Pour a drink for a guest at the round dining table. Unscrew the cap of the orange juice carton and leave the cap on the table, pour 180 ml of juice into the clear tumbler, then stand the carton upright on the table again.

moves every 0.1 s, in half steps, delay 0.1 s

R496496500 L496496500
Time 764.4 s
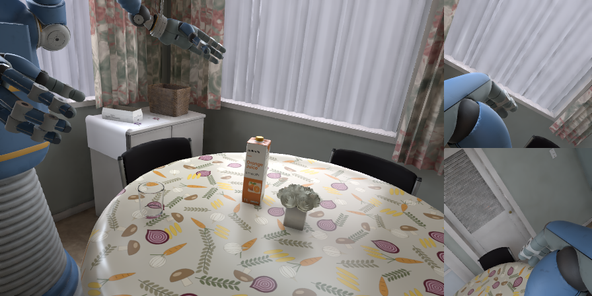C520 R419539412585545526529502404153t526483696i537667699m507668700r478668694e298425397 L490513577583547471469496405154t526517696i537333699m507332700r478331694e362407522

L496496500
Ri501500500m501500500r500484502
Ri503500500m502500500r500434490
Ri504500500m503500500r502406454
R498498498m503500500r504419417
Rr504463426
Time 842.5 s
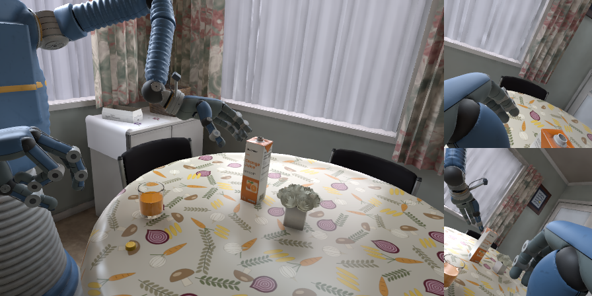C520 R417582395556579526571438533045t526539698i542610700m511610699r482564607e254530344 L511576508565562456441505420130t526504698i537347699m507348700r478347694e429458583

L470434519512500517500e468446525
L479454512509500511500e479466514
L487474507
L494486503502500502500
hold
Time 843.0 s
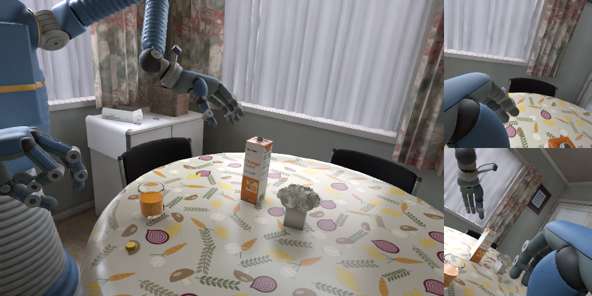C520 R417583395556579526571438533045t526539698i542610700m511610699r482564607e254530344 L506565511557572461440504420130t526504698i537347699m507348700r478347694e423449588

hold
L498494500502500500500
hold
hold
L496496500
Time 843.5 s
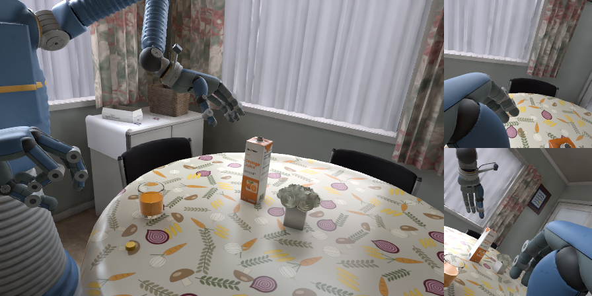C520 R417583395556579526571438533045t526539698i542610700m511610699r482564607e254530344 L506565511557572461440505420130t526504698i537347699m507348700r478347694e423449588

hold
hold
L496494498
hold
hold
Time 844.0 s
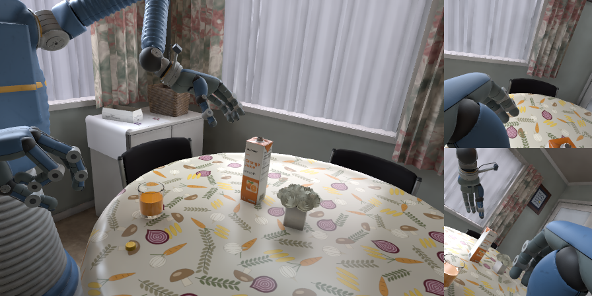C520 R417583395556579526571438533045t526539698i542610700m511610699r482564607e254530344 L506565511557572461440505420130t526504698i537347699m507348700r478347694e423449588

hold
hold
hold
hold
hold
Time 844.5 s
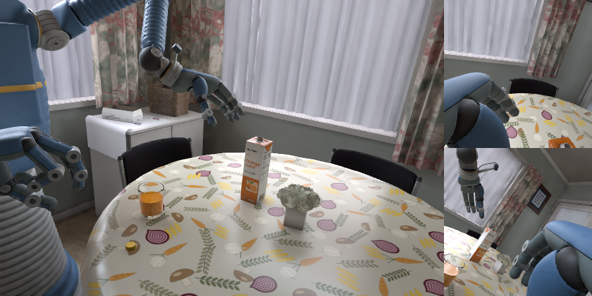C520 R417583395556579526571438533045t526539698i542610700m511610699r482564607e254530344 L506564511557572461440505420130t526504698i537347699m507348700r478347694e423449588

hold
hold
hold
hold
hold
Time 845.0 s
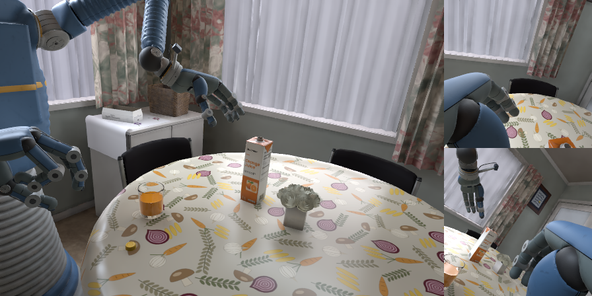C520 R417583395556579526571438533045t526539698i542610700m511610699r482564607e254530344 L506564511557572461440505420130t526504698i537347699m507348700r478347694e423449588

hold
hold
hold
hold
hold
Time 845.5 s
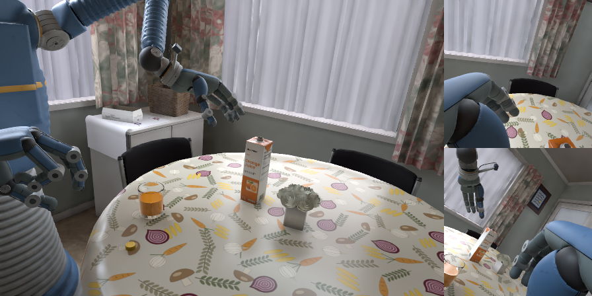C520 R417583395556579526571438533045t526539698i542610700m511610699r482564607e254530344 L506564511557572461440505420130t526504698i537347699m507348700r478347694e423449588

done
